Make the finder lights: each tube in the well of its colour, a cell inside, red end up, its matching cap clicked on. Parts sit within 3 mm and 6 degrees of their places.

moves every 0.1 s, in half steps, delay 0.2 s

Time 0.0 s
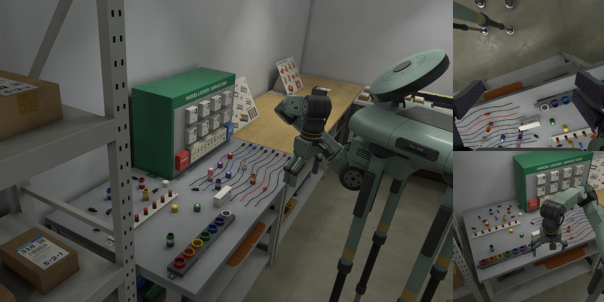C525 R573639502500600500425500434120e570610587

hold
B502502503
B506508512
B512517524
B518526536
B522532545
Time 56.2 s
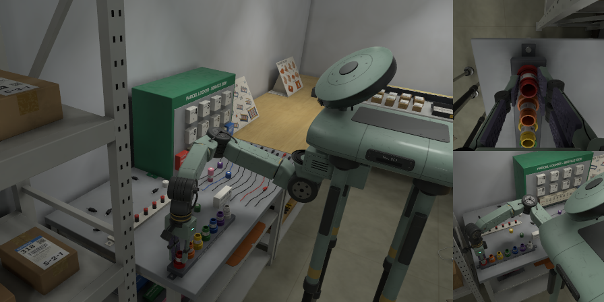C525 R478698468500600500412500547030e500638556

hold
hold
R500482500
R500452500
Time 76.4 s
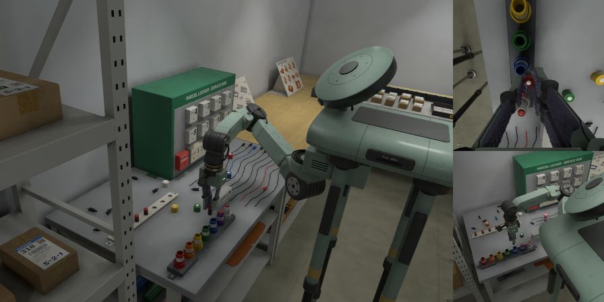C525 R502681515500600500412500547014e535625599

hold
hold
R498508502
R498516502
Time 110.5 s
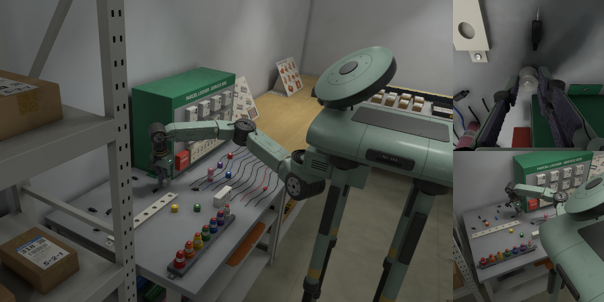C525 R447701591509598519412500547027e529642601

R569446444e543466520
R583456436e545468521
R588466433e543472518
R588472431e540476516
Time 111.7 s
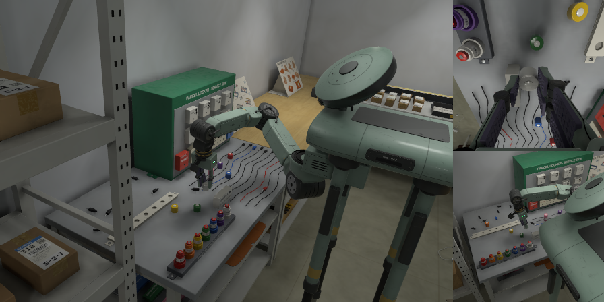C525 R498680550508598519411498546027e551626608

R576512441
R555518455498500498500
R529514475
R512506490
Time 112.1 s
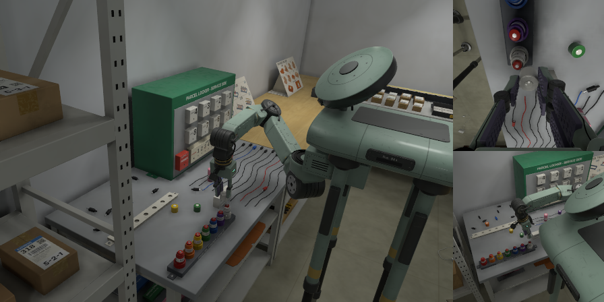C525 R513682538509598519412499547027e551623606

hold
hold
R498510500
R500520500
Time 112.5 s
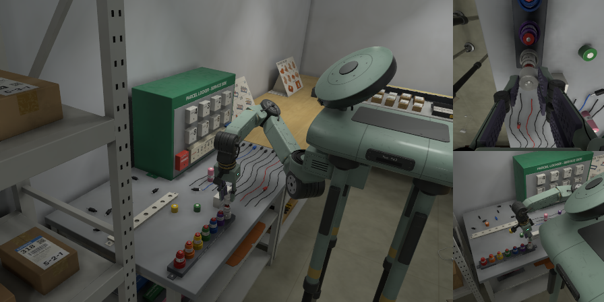C525 R515683537510598518412500547027e550623606

R500528500
R500530500
R500532500
R502530502
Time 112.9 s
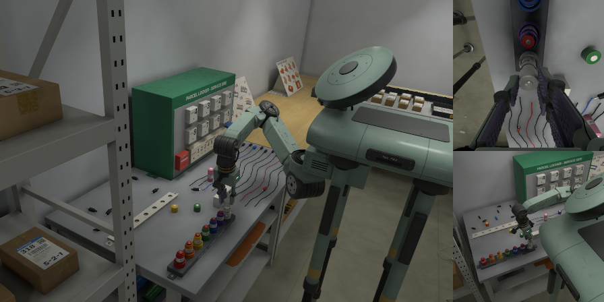C525 R515689537510598518412500547027e549624606

R502524502
R502520502
R502506500
R502492500
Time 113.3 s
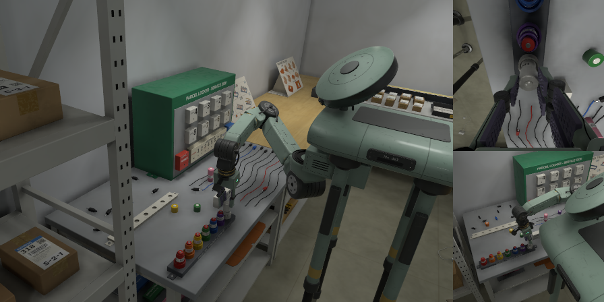C525 R515689537509598518412500547027e549625607

R502488500
R500490500
hold
hold
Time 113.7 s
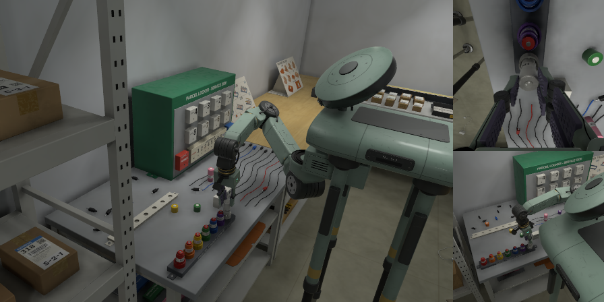C525 R515688537510598518412500547027e550624607

R500506500
R500512500500500500512
R500510500
hold
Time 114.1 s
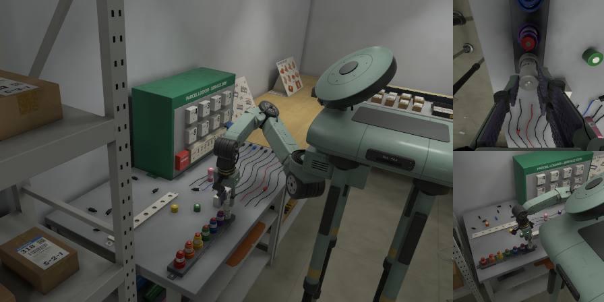C525 R515689537510598518412500547028e549625607

hold
R500496500
R500476500
R499456506
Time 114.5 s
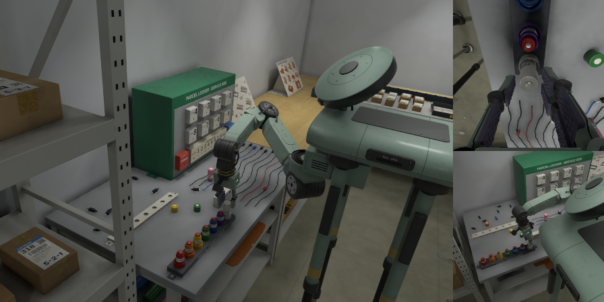C525 R515689537510598518412500547039e549625607

R497458536498500500500
R495470572496500501506
R492484598496500501500
R492494610496500501500e597528536
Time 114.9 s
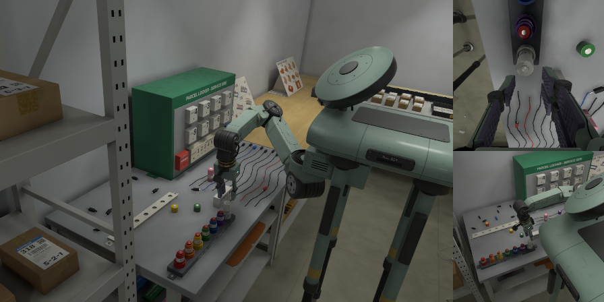C525 R514681544509598516412501547040e557626610

R492502610495500503500e600514522
R491504614497500504500e594516517
R491506612497500504500e584506507
R489510614495500503500e575506504
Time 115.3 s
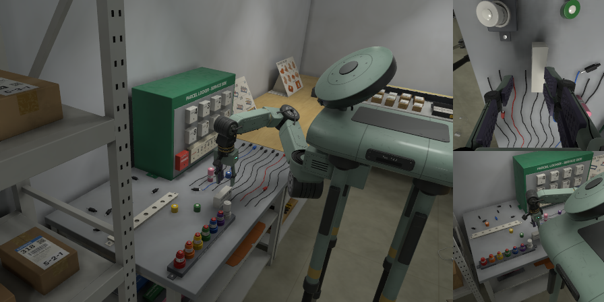C525 R513681568507599512412501547045e578631616

R491512612
R489514614497500504500
R489514614495500503500e541504497
R490514610495500503500e534494494
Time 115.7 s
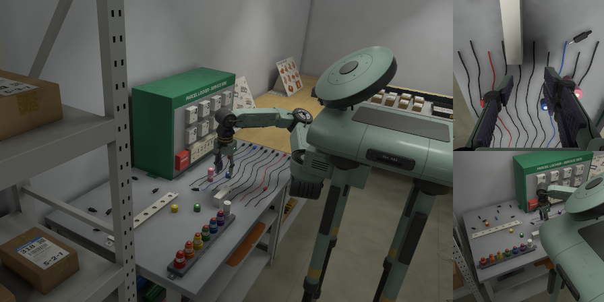C525 R511683592505599508412501547045e591635618

R492514610497500504500
R489518612497500504500
R488522608497500504500
R490524610497500504500
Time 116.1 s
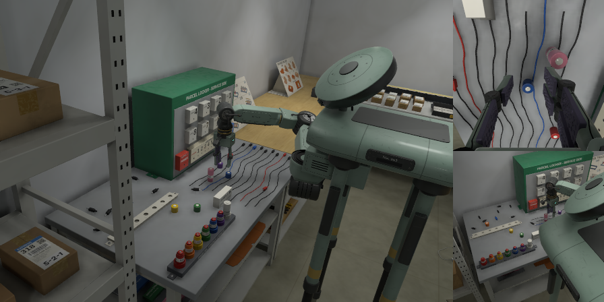C525 R509686615503600504412501547045e597637617

R488526608497498504500
R489532604497498504500
R490538588498500502500
R491538559
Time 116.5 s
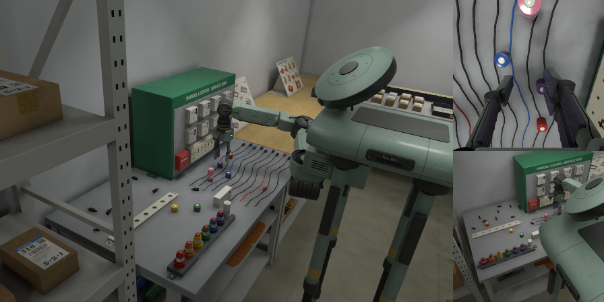C525 R508692639501600501412501547045e594643619

R492524531
hold
hold
R498500498
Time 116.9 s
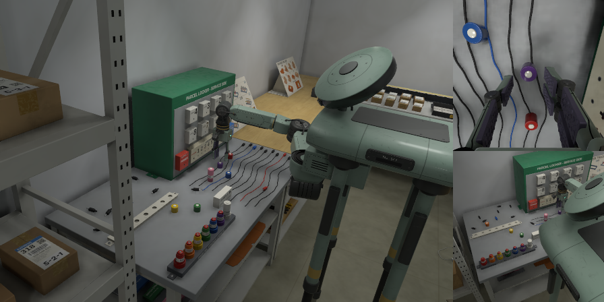C525 R507697647501600500412501547045e592646620

hold
hold
R500518498
R501536496
R500538498
